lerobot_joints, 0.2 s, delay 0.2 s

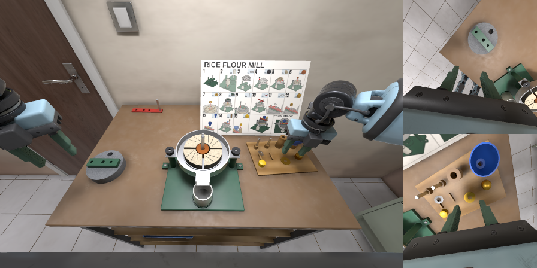R joints 123 59 -104 108 -88 82 58, 479 -317 74, 0 0 -100, -18 -98 0, 44. L joints 150 73 -108 126 -73 96 84, 373 336 201, 0 0 -100, 52 -86 0, 51. Torso joints 427. Base. Head 0 47. Camera 183 0 476, 68 0 -73, 0 -100 0
{"right_j1.pos": 122.7, "right_j2.pos": 59.2, "right_j3.pos": -103.8, "right_j4.pos": 107.9, "right_j5.pos": -88.3, "right_j6.pos": 82.4, "right_j7.pos": 58.4, "right_grip.pos": 40, "left_j1.pos": 149.6, "left_j2.pos": 72.5, "left_j3.pos": -108.4, "left_j4.pos": 126.3, "left_j5.pos": -72.9, "left_j6.pos": 96.5, "left_j7.pos": 84.3, "left_grip.pos": 46, "t1.pos": 427.0, "forward.pos": 0.0, "left.pos": 0.0, "turn_left.pos": 0.0, "pan.pos": 0.0, "tilt.pos": 46.9}

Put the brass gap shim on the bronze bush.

{"right_j1.pos": 117.1, "right_j2.pos": 58.5, "right_j3.pos": -105.2, "right_j4.pos": 106.6, "right_j5.pos": -92.6, "right_j6.pos": 77.2, "right_j7.pos": 58.6, "right_grip.pos": 40, "left_j1.pos": 149.6, "left_j2.pos": 72.5, "left_j3.pos": -108.4, "left_j4.pos": 126.3, "left_j5.pos": -72.9, "left_j6.pos": 96.5, "left_j7.pos": 84.3, "left_grip.pos": 46, "t1.pos": 427.0, "forward.pos": 0.0, "left.pos": 0.0, "turn_left.pos": 0.0, "pan.pos": -0.1, "tilt.pos": 46.8}
